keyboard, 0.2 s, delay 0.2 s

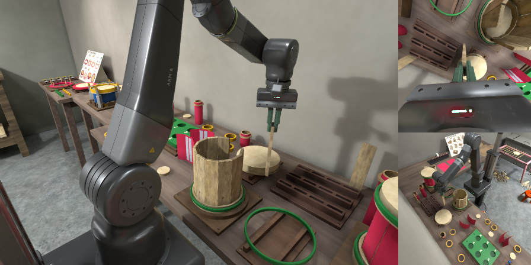R 225 312 659, 1 100 0, -97 1 24, 7. Base. Camera 1401, -1 44 90, 100 2 0

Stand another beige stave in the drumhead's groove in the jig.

> a35 f4 w1 q18 x7
